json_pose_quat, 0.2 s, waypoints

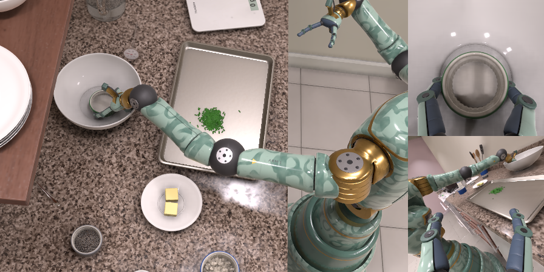R 382 -101 128, -18 98 -9, 91 13 -39, 83, tips 0 -50 96, 0 49 97. L 613 427 22, 63 28 -72, 41 -91 0, 61, tips 0 36 96, 0 -36 97. Camera -59 804 1337, 30 -35 -89, -64 -76 9
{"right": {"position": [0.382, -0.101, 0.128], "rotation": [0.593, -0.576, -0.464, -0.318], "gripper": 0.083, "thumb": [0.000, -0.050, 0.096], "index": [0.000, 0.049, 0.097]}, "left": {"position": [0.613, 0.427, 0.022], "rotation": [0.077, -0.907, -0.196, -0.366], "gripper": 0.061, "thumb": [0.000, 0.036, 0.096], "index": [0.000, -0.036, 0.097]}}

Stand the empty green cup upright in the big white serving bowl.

{"left": {"gripper": 0.062, "thumb": [0.000, 0.038, 0.096], "index": [0.000, -0.038, 0.097]}}
